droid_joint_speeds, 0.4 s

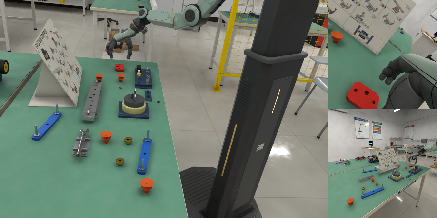R joints -13 30 53 35 -63 -64, 672 254 871, 1 4 -100, 40 91 4, 76, tips 19 9 149, 31 103 150, 9 104 149, -13 48 79. Torso joints 790. Base. Camera -740 1007 1432, 69 -54 -48, -57 -82 11

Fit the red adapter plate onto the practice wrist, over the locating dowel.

[0.00, 0.00, -0.06, 0.02, 0.05, -0.05, 0.34, 0.000, 0.000, 0.000, 0.000, 0.000, 0.000, 0.000, 0.000, 0.000, 0.000, 0.000, 0.000, 0.000, 0.000, 0.000, 0.000]
